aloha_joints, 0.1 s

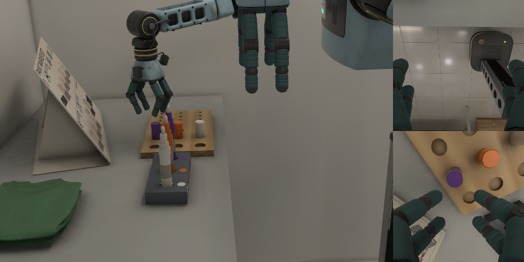R joints 61 46 -70 84 -109 86 64, 522 -263 114, -1 1 -100, -87 49 1, 35, tips 19 -26 131, 19 26 131, -19 26 131, -19 -25 131. L joints 114 97 -82 132 -70 115 -51, 293 361 377, 0 0 -100, 0 -100 0, 112, tips 19 66 131, 19 -66 131, -19 -66 131, -19 66 131. Torso joints 791. Base. Camera 362 1048 560, 3 -93 -37, -100 -2 -4
[1.997, 1.694, -1.440, 2.305, -1.217, 2.008, -0.884, 1.00, 0.019, 0.066, 0.131, 0.019, -0.066, 0.131, -0.019, -0.066, 0.131, -0.019, 0.066, 0.131, 1.062, 0.806, -1.223, 1.462, -1.901, 1.501, 1.121, 0.32, 0.019, -0.026, 0.131, 0.019, 0.026, 0.131, -0.019, 0.026, 0.131, -0.019, -0.025, 0.131, 0.791, 0.000, 0.000, 0.000]

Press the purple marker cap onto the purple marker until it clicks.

[1.997, 1.694, -1.440, 2.305, -1.217, 2.009, -0.884, 1.00, 0.019, 0.066, 0.131, 0.019, -0.066, 0.131, -0.019, -0.066, 0.131, -0.019, 0.066, 0.131, 1.026, 0.797, -1.238, 1.412, -1.927, 1.439, 1.091, 0.31, 0.019, -0.026, 0.131, 0.019, 0.026, 0.132, -0.019, 0.025, 0.131, -0.019, -0.025, 0.131, 0.791, 0.000, 0.000, 0.000]
